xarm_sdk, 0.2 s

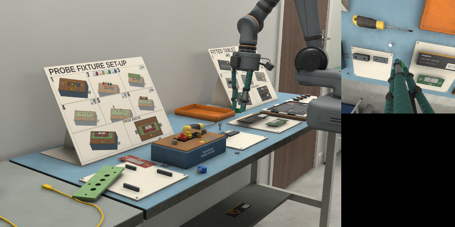R 426 95 86, 0 15 -99, 78 -61 -9, 26. Base. Camera -339 1498 429, 59 -77 -23, -79 -61 1
arm.set_servo_cartesian([426.5, 95.0, 86.3, -174.5, -7.0, 51.2])
arm.set_gripper_position(175)
base.move(0.0, 0.0, 0.0)

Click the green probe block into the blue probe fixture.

arm.set_servo_cartesian([418.6, 128.1, 111.3, -163.8, -14.1, 41.2])
arm.set_gripper_position(147)
base.move(0.0, 0.2, 0.0)
